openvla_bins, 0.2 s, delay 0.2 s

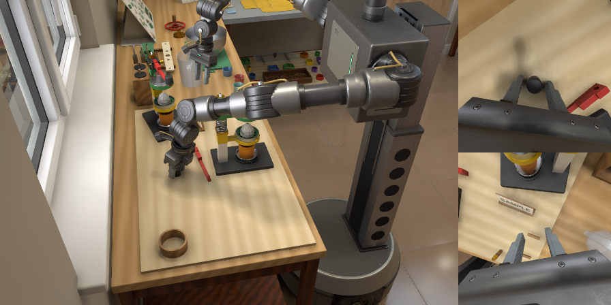R -111 -298 1762, -11 84 52, -71 -44 56, 42. L -185 65 1534, -20 66 73, 56 -53 63, 45. Base. Camera 1046, -2 -77 -63

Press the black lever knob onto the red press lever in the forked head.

128 128 128 128 128 128 97 129 126 126 128 128 128 39 128 128 128
